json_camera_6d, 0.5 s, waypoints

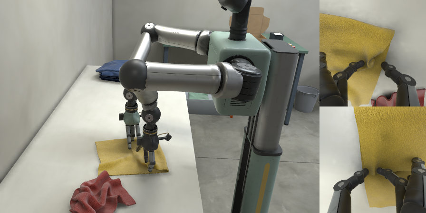R -140 151 1598, -5 91 42, 26 41 -87, 17, tips 0 -18 144, 23 92 138, 0 16 145, -23 91 138. L -48 243 1393, -6 91 41, 30 41 -86, 39, tips 0 29 145, 23 -102 129, 0 -27 147, -23 -102 129. Base. Camera 1625, 5 -91 -41
{"right": {"position": [-0.140, 0.151, 1.598], "rotation": [0.964, -0.064, 0.257, 0.260, 0.413, -0.873], "gripper": 0.017, "thumb": [0.000, -0.018, 0.144], "index": [0.023, 0.092, 0.138], "middle": [0.000, 0.016, 0.145], "ring": [-0.023, 0.091, 0.138]}, "left": {"position": [-0.048, 0.243, 1.393], "rotation": [0.953, -0.070, 0.294, 0.297, 0.405, -0.865], "gripper": 0.039, "thumb": [0.000, 0.029, 0.145], "index": [0.023, -0.102, 0.129], "middle": [0.000, -0.027, 0.147], "ring": [-0.023, -0.102, 0.129]}, "base": [0.000, 0.000, 0.000]}

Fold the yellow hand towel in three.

{"right": {"position": [-0.142, 0.135, 1.591], "rotation": [0.962, -0.069, 0.264, 0.269, 0.412, -0.871], "gripper": 0.020, "thumb": [0.000, -0.019, 0.145], "index": [0.023, 0.097, 0.133], "middle": [0.000, 0.018, 0.146], "ring": [-0.023, 0.100, 0.132]}, "left": {"position": [-0.051, 0.226, 1.382], "rotation": [0.951, -0.075, 0.301, 0.305, 0.403, -0.863], "gripper": 0.037, "thumb": [0.000, 0.029, 0.145], "index": [0.023, -0.102, 0.129], "middle": [0.000, -0.026, 0.146], "ring": [-0.023, -0.102, 0.129]}, "base": [0.000, 0.000, 0.000]}
